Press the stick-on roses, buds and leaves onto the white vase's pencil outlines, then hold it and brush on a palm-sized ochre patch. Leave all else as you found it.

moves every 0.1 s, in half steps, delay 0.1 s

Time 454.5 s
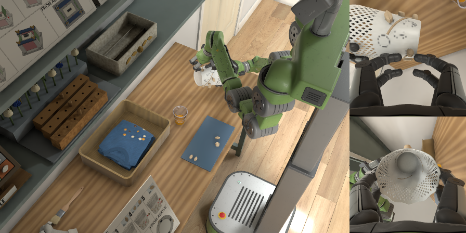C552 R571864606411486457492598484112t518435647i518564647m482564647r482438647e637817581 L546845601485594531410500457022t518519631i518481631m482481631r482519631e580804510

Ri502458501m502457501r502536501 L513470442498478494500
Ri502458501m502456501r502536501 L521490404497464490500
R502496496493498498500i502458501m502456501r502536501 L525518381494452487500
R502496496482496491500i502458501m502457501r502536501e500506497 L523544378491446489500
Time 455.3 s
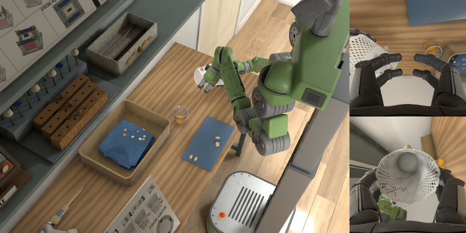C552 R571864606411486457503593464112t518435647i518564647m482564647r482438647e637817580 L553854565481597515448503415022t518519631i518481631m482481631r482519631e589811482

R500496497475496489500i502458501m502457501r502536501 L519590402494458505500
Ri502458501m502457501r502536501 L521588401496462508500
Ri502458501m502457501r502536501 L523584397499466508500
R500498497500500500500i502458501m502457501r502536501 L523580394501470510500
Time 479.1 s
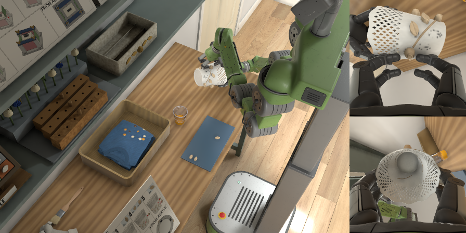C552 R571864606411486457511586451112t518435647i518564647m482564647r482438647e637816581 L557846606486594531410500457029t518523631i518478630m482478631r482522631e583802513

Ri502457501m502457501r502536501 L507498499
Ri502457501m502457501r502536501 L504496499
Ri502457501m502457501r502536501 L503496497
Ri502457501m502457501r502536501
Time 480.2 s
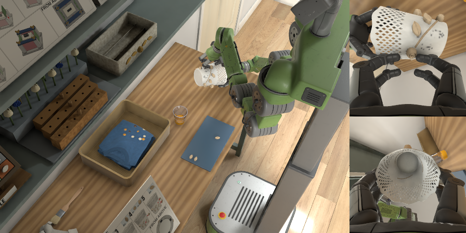C552 R571864607411486457511586451112t518435647i518564647m482564647r482438647e637816581 L558846606486594531410500457029t518523631i518478630m482478631r482522631e584801513

Ri502457501m502457501r502536501 L487488490
Ri502457501m502457501r502536501 L472482482
Ri502457501m502457501r502536501 L469486482
Ri502457501m502457501r502536501 L481496487
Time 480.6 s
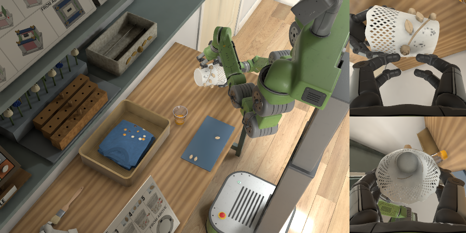C552 R571864607411486457511586451112t518435647i518564647m482564647r482438647e637816581 L554843605486594531410500457029t518523631i518478630m482478631r482522631e583801512

Ri502457501m502457501r502536501 L495504494
Ri502457501m502457501r502536501 L500506497
Ri502457501m502457501r502536501 L503506497
Ri502457501m502457501r502536501 Le500508506
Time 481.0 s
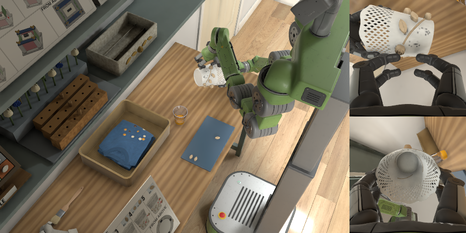C552 R571864607411487457511586451112t518436647i518564647m482564647r482438647e637816581 L553844604486594531410500457029t518523631i518478630m482478631r482522631e582801512

Ri502457501m502457501r502536501 L502500496
R500496497i502457501m502457501r502536501 L500492497
Ri502457501m502457501r502536501 L507490499i500499502
Ri502457501m502457501r502536501 L518494506
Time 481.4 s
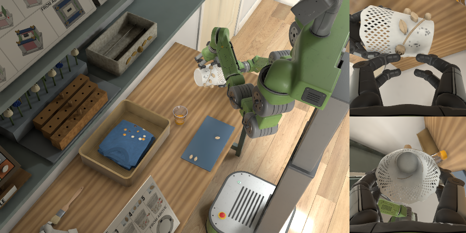C552 R571864607411487457511586451112t518435647i518564647m482564647r482438647e637816581 L553843604486594531410500457029t518523631i518478631m482478631r482522631e582801512

Ri502457501m502457501r502536501 L521504506i500500501
Ri502457501m502457501r502536501 L513514502i500500499
Ri502457501m502457501r502536501 L503516497
Ri502457501m502457501r502536501 L500510497500500500500
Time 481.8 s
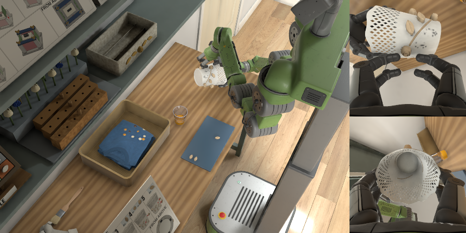C552 R571864607411486457510586451112t518435647i518564647m482564647r482438647e637816581 L556846605486594530410500457029t518523631i518478631m482478631r482522631e583802512

Ri502457501m502457501r502536501
Ri502457501m502457501r502536501
Ri502457501m502457501r502536501
Ri502457501m502457501r502536501
Ri502457501m502457501r502536501
Ri502457501m502457501r502536501 L499498496
Ri502457501m502457501r502536501 L496498493
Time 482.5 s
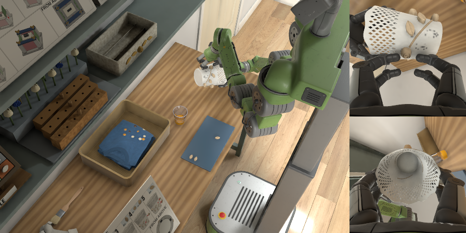C552 R571864607411486457511586451112t518435647i518564647m482564647r482438647e637816581 L556846605486594530410500457029t518523631i518478630m482478631r482522631e583802512

Ri502457501m502457501r502536501 L495496494
Ri502457501m502457501r502536501 L498496494
Ri502457501m502457501r502536501 L499498496
Ri502457501m502457501r502536501
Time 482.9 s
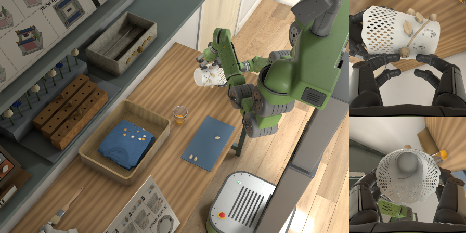C552 R571864606411486457511586451112t518435647i518564647m482564647r482438647e637816581 L555846605486594530410500457029t518523631i518478630m482478631r482522631e583802512

Ri502457501m502457501r502536501
Ri502457501m502457501r502536501 Li500501500
Ri502457501m502457501r502536501
Ri502457501m502457501r502536501
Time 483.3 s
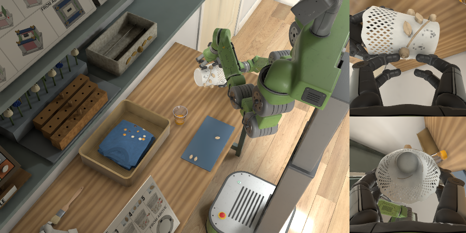C552 R571864607411486457511586451112t518436647i518564647m482564647r482438647e637816581 L555846605486594530410500457029t518523631i518478630m482478631r482522631e583802512

Ri502457501m502457501r502536501
Ri502457501m502457501r502536501
Ri502457501m502457501r502536501 Li500501501
Ri502457501m502457501r502536501
Ri502457501m502457501r502536501
Ri502457501m502457501r502536501
Ri502457501m502457501r502536501
Ri502457501m502457501r502536501
Ri502457501m502457501r502536501 L503498497i500500499
Ri502457501m502457501r502536501 L504500499
Ri502457501m502457501r502536501
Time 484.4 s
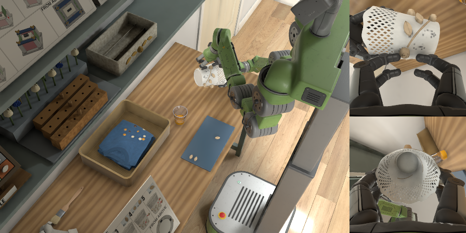C552 R571864607411487457511586451112t518435647i518564647m482564647r482438647e637816581 L555846605486594530410500457028t518523631i518478631m482478631r482522631e583802512

Ri502457501m502457501r502536501
Ri502457501m502457501r502536501 L499496496
Ri502457501m502457501r502536501 L498496494
Ri502457501m502457501r502536501
Ri502457501m502457501r502536501
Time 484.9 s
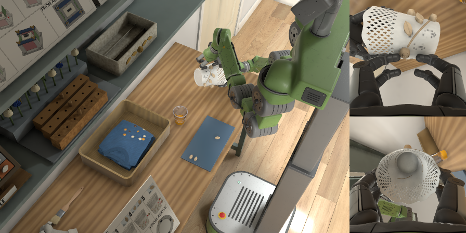C552 R571864607411486457511586451112t518436647i518564647m482564647r482438647e637816581 L555846605486594530410500457029t518523631i518478630m482478631r482522631e583802512

Ri502457501m502457501r502536501 L500498497
Ri502457501m502457501r502536501
Ri502457501m502457501r502536501
Ri502457501m502457501r502536501
Ri502457501m502457501r502536501
Ri502457501m502457501r502536501 Li500500501
Ri502457501m502457501r502536501
Ri502457501m502457501r502536501
Ri502457501m502457501r502536501 L499498496i500501500
Ri502457501m502457501r502536501
Ri502457501m502457501r502536501 Li500501499
Ri502457501m502457501r502536501
Ri502457501m502457501r502536501
Ri502457501m502457501r502536501
Ri502457501m502457501r502536501 Li500502499
Ri502457501m502457501r502536501
Ri502457501m502457501r502536501
Ri502457501m502457501r502536501 L503498497
Ri502457501m502457501r502536501 L507498499
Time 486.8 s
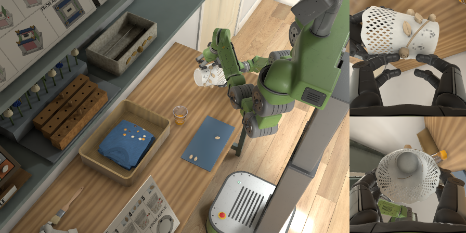C552 R571864606411487457511586451112t518436647i518564647m482564647r482438647e637816581 L554846605486594530410500457030t518523631i518477631m482478631r482522631e582802512

Ri502457501m502457501r502536501 L508494501i500502499
Ri502457501m502457501r502536501 L506486500i500501500
Ri502457501m502457501r502536501 L505476490500496500500i500499500
Ri502457501m502457501r502536501 L506464474499490498500
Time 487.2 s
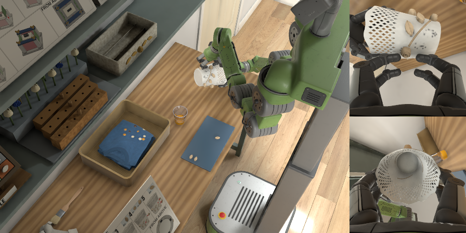C552 R571864607411486457511586451112t518435647i518564647m482564647r482438647e637816581 L556844605486594530410500457028t518523631i518479630m482478631r482522631e583801512

Ri502457501m502457501r502536501 L512470443496480498500
Ri502457501m502457501r502536501 L515486409496464498500
R502496496494500500500i502457501m502457501r502536501 L518514385495452497500
R502496496488498495500i502457501m502457501r502536501 L514536381493444495500
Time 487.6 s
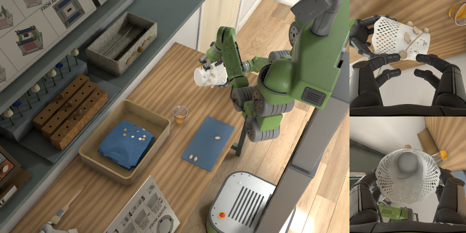C552 R571864607411486457511586450112t518435647i518564647m482564647r482438647e637816581 L558840592481595526419500441029t518523631i518478630m482478631r482522631e586803501

R500498497479496491500i502457501m502457501r502536501 L508558386492442494500
R499498498474496488500i502457501m502457501r502536501 L502572394493442495500
R499498498474496488500i502457501m502457501r502536501 L500582401493442498500
R500498497477496488500i502457501m502457501r502536501 L502586404494446500500
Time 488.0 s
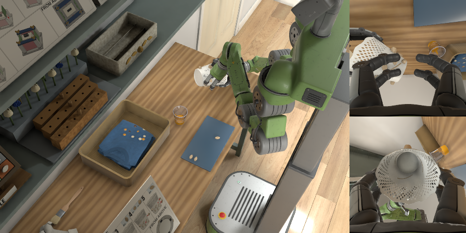C552 R571864606411486457518577438112t518435647i518564647m482564647r482438647e637815582 L559852570477596514449500414029t518523631i518478630m482478631r482522631e590808485

R502498496482498491500i502457501m502457501r502536501 L504590405497452503500
Ri502457501m502457501r502536501e506536466 L506590405500458503500e516536429
R502498496i502457501m502457501r502536501 L511590407501462504500
Ri502457501m502457501r502536501 L513588407501466507500
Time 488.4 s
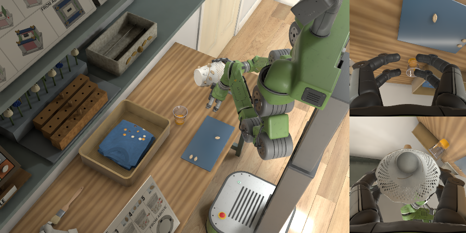C552 R571864606411486457522569431112t518435647i518564647m482564647r482438647e637815582 L560871551473596504480498402029t518523631i518478630m482478631r482522631e593814471

Ri502457501m502457501r502536501 L514588412502474509500
Ri502457501m502457501r502536501 L517588418505480509500
Ri502457501m502457501r502536501 L515576435504484507500
Ri502457501m502457501r502536501e505536469 L510554460
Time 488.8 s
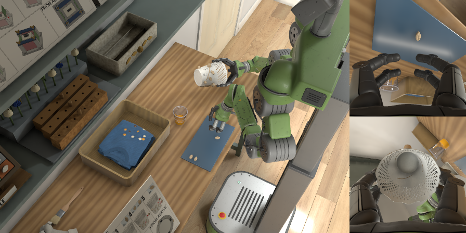C552 R571864606411486457522569431112t518435647i518564647m482564647r482438647e637815582 L562887535468595501496499400029t518523631i518478630m482478631r482522631e595817460

Ri502457501m502457501r502536501e505536469 L504530483501496502500
Ri502457501m502457501r502536501 L502516493
Ri502457501m502457501r502536501
Ri502457501m502457501r502536501 L502502499
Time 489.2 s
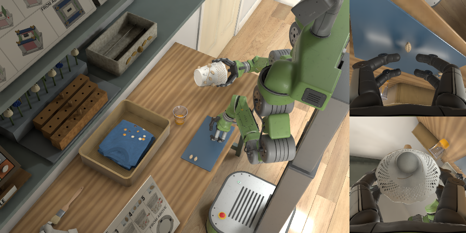C552 R571864606411486457522569432112t518435647i518564647m482564647r482438647e637815582 L563895530466594500501500400029t518523631i518478630m482478631r482522631e596818456

Ri502457501m502457501r502536501
Ri502457501m502457501r502536501
Ri502457501m502457501r502536501
Ri502457501m502457501r502536501 L502504499t500495500i500504500m500505500r500495500
Ri502457501m502457501r502536501 L502516499
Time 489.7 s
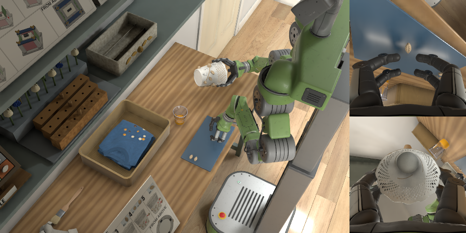C552 R571864606411486457522569432112t518435647i518564647m482564647r482438647e637815582 L563895530466594500501500400029t518522631i518478630m482478631r482522631e596818456

Ri502457501m502457501r502536501 L502522496t500495500i500504501m500505500r500495500
Ri502457501m502457501r502536501 L502520496t500497500i500504500m500505500r500495500
Ri502457501m502457501r502536501 L502514499t500498500i500505500m500505500r500495500
Ri502457501m502457501r502536501 L502510499t500497500i500505500m500505500r500495500
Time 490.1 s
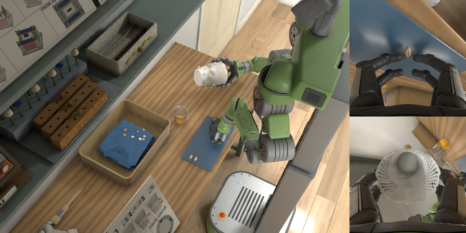C552 R571864606411486457522569432112t518435647i518564647m482564647r482438647e637815582 L563899530466594500501500400018t518516631i518483631m482485631r482515631e596819457

Ri502457501m502457501r502536501 Lt500497500i500505500m500505500r500495500
Ri502457501m502457501r502536501 Lt500496500i500505500m500505500r500495500
Ri502457501m502457501r502536501 Lt500496500i500505500m500505500r500495500
Ri502457501m502457501r502536501 Lt500501500i500501500m500505500r500495500
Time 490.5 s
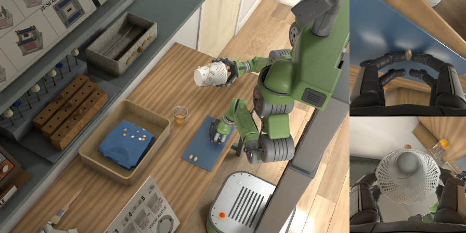C552 R571864606411486457522569432112t518435647i518564647m482564647r482438647e637815582 L563900530466594500501500400010t518514631i518488631m482490631r482510631e596819457

Ri502457501m502457501r502536501 Lt500500499i500501499m500501499r500499499
Ri502457501m502457501r502536501 Lt500497497i500506496m500504497r500496497
Ri502457501m502457501r502536501 L500500497t500496498
Ri502457501m502457501r502536501 Lt500496499m500504498r500496498
Ri502457501m502457501r502536501 Li500506498m500504498
Ri502457501m502457501r502536501 L500498497
Ri502457501m502457501r502536501
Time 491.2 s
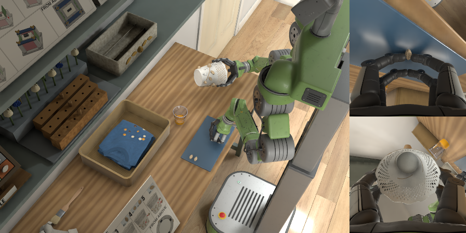C552 R571864606411486457522569432112t518435647i518564647m482564647r482438647e637815582 L563900530466594500501500400008t518512631i518489631m482494630r482506629e596819457

Ri502457501m502457501r502536501 L500496497
Ri502457501m502457501r502536501 L500492497
Ri502457501m502457501r502536501 L500488497
Ri502457501m502457501r502536501 L497472505499498498500t500496497i500508495m500505497r500495497
Ri502457501m502457501r502536501 L493444519497496497500t500494497i500509495m500507497r500494497
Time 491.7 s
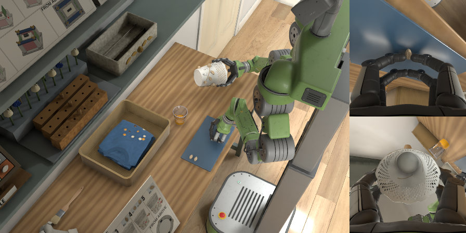C552 R571864606411486457522569432112t518435647i518564647m482564647r482438647e637815582 L563898530466594500501500400008t518512631i518489631m482494630r482506629e596819457

Ri502457501m502457501r502536501 L484422540495492494500i500510494m500507496r500493496
Ri502457501m502457501r502536501 L472412560491486492500t500493496i500511494m500508496r500492496
Ri502457501m502457501r502536501 L461408572491482492500
Ri502457501m502457501r502536501 L457408576494480492500t500492495i500512493m500509495r500491495
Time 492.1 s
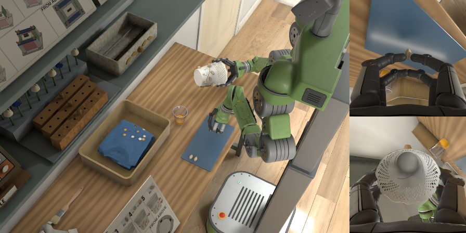C552 R571864606411486457522570432112t518435647i518564647m482564647r482438647e637815582 L560885537470595495506497400008t518512631i518489631m482494630r482506629e594816466

Ri502457501m502457501r502536501 L453412574495480494500t500493496i500510494m500507496r500493496
Ri502457501m502457501r502536501 L450412571496480495500t500495497i500507496m500504498r500496498
Ri502457501m502457501r502536501 L453410571497480500500
Ri502457501m502457501r502536501 L459410572500480503500
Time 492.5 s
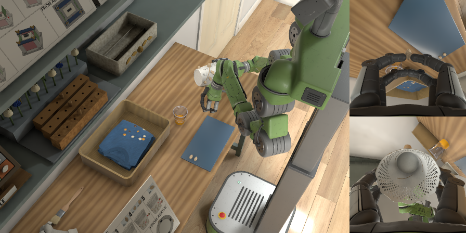C552 R571864607411487457522569432112t518435647i518564647m482564647r482438647e637815582 L549865554476596486522491403008t518512631i518489631m482494630r482506630e586806492

Ri502457501m502457501r502536501 L465410577504480505500
Ri502457501m502457501r502536501 L475414584506482508500
Ri502457501m502457501r502536501 L489424593508484509500
Ri502457501m502457501r502536501 L505436598506488510500i500508496m500505497r500495497
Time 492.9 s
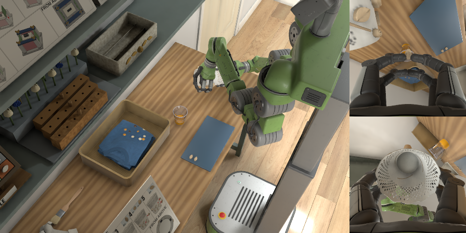C552 R571864606411487457522569432112t518435647i518564647m482564647r482438647e637815582 L543847571474595484535494407008t518512631i518489631m482494630r482506630e581794510

Ri502457501m502457501r502536501 L519456599505490509500t500494497i500509496m500506497r500494497
Ri502457501m502457501r502536501 L528478595505492509500t500493496i500510495m500507496r500493496
Ri502457501m502457501r502536501 L526500575505494506500t500492495i500511493m500508495r500491495
Ri502457501m502457501r502536501 L519514544i500513492m500510494r500490494
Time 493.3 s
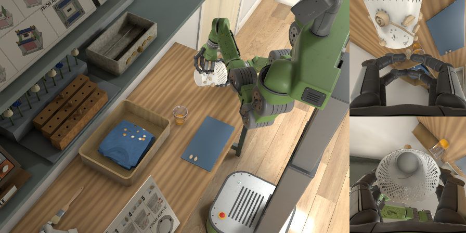C552 R571864607411487457522569432112t518435647i518564647m482564647r482438647e637815582 L545840589470594484542498409008t518512631i518489631m482494630r482506630e581786523

Ri502457501m502457501r502536501 L510518518t500491494m500511493
Ri502457501m502457501r502536501 L505514503503500500500t500492495i500512493m500509495r500491495
Ri502457501m502457501r502536501 Lt500495496i500508495m500505497r500495497
Ri502457501m502457501r502536501 L502500499t500495497i500507496m500504498r500496498
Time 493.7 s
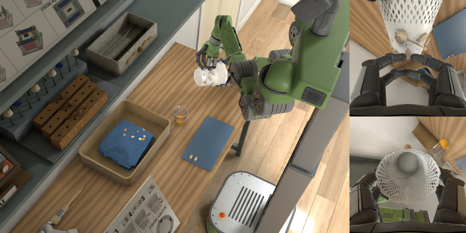C552 R571864606411487457522569432112t518435647i518564647m482564647r482438647e637815582 L548843596469594485543500410008t518512631i518489631m482494630r482506630e582785529

Ri502457501m502457501r502536501
Ri502457501m502457501r502536501
Ri502457501m502457501r502536501
Ri502457501m502457501r502536501 L502504496
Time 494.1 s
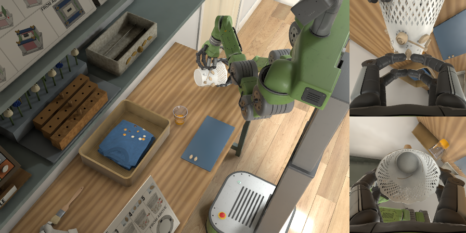C552 R571864607411486457522569432112t518435647i518564647m482564647r482438647e637815582 L548843596469594486543500410008t518512631i518489631m482494630r482506630e582785529

Ri502457501m502457501r502536501 L500514494500502500500
Ri502457501m502457501r502536501 L500520494
Ri502457501m502457501r502536501 L502514496
Ri502457501m502457501r502536501 L502506499
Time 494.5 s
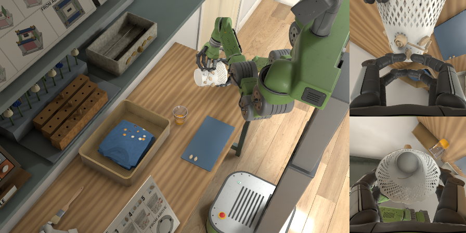C552 R571864606411486457522569432112t518435647i518564647m482564647r482438647e637815582 L548846596469594486542500409008t518512631i518489631m482494630r482506630e582786529

Ri502457501m502457501r502536501 Le500508500
Ri502457501m502457501r502536501 Li500508496m500505497r500495497
Ri502457501m502457501r502536501 L502500496t500494496i500509495m500506496r500494496
Ri502457501m502457501r502536501 Lt500493496i500510495m500507496r500493496
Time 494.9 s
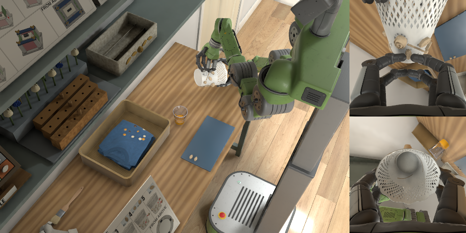C552 R571864607410487458522569431112t518435647i518564647m482564647r482438647e637815582 L548847596469594486542500409008t518512631i518489631m482494630r482506630e582787529

Ri502457501m502457501r502536501 Lt500496498i500505497m500504498r500496498
Ri502457501m502457501r502536501 L502498496t501500500i500501500m500500501r500500501
Ri502457501m502457501r502536501 Lt500501500i500499500m500499500r500501500
Ri502457501m502457501r502536501 Lt500502500i500498500m500498500r500502500
Ri502457501m502457501r502536501 L500496494t500503500i500497500m500498499r500502499
Ri502457501m502457501r502536501 L496488493t500504500i500496500m500497500r500503500
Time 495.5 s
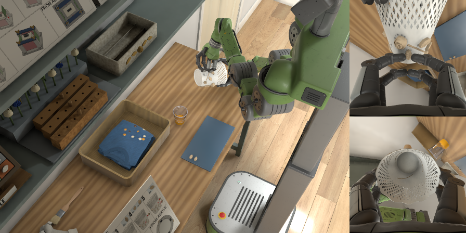C552 R571864607411487457522569432112t518435647i518564647m482564647r482438647e637815582 L548847596469594486542500409011t518514631i518488631m482492630r482508630e582787529

Ri502457501m502457501r502536501 L497486487t500506500i500494500m500490500r500509500
Ri502457501m502457501r502536501 L503490479t500503499r500509500
Ri502457501m502457501r502536501 L508500475i500497499r500507500
Ri502457501m502457501r502536501 L506504485
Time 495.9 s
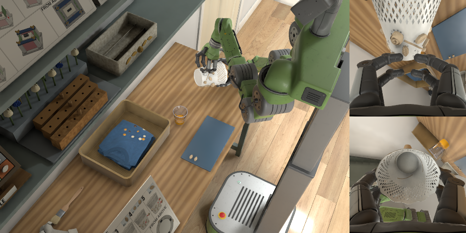C552 R571864607411486457522569432112t518435647i518564647m482564647r482438647e637815582 L548845593469594486542500409021t518519630i518482631m482483630r482516630e583788526

Ri502457501m502457501r502536501 L502506493t500499500
Ri502457501m502457501r502536501 L502506499
Ri502457501m502457501r502536501 L502506499
Ri502457501m502457501r502536501 Li500499501
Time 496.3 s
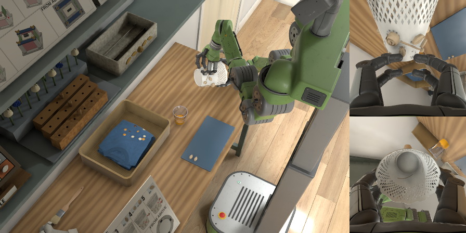C552 R571864607411487457522569432112t518436647i518564647m482564647r482438647e637815582 L548847593469594486542500409020t519518630i518483630m482482630r482518630e583788525

Ri502457501m502457501r502536501 L502498496
Ri502457501m502457501r502536501 L502492496
Ri502457501m502457501r502536501 L500490500
Ri502457501m502457501r502536501 L498494510i500499501
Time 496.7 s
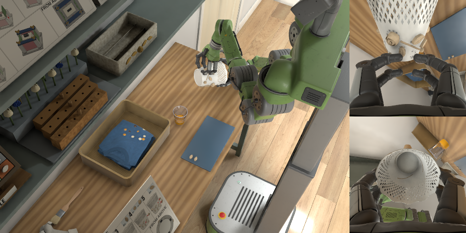C552 R571864607411487457522569432112t518435647i518564647m482564647r482438647e637815582 L548846593469594486542500409020t519518630i518482630m482482630r482518630e583788525

Ri502457501m502457501r502536501 L498502510
Ri502457501m502457501r502536501 L500508506
Ri502457501m502457501r502536501 L502508499
Ri502457501m502457501r502536501
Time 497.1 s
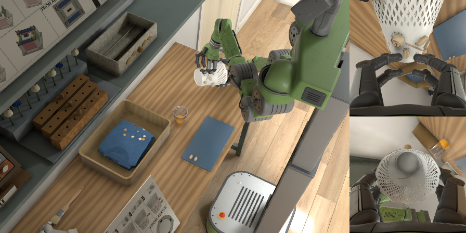C552 R571864607411486457522569432112t518435647i518564647m482564647r482438647e637815582 L548847595469594485542500409021t519518630i518482631m482482630r482518630e582787528

Ri502457501m502457501r502536501 L500500494
Ri502457501m502457501r502536501
Ri502457501m502457501r502536501
Ri502457501m502457501r502536501
Ri502457501m502457501r502536501
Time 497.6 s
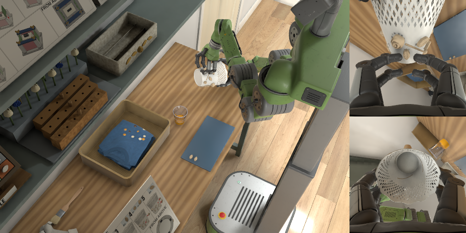C552 R571864607411486457522569432112t518435647i518564647m482564647r482438647e637815582 L548847595469594486542500409021t519518630i518482631m482482630r482518630e582787528

Ri502457501m502457501r502536501 L503498495
Ri502457501m502457501r502536501 L502496490
Ri502457501m502457501r502536501 L504496489
Ri502457501m502457501r502536501 L502498490
Ri502457501m502457501r502536501
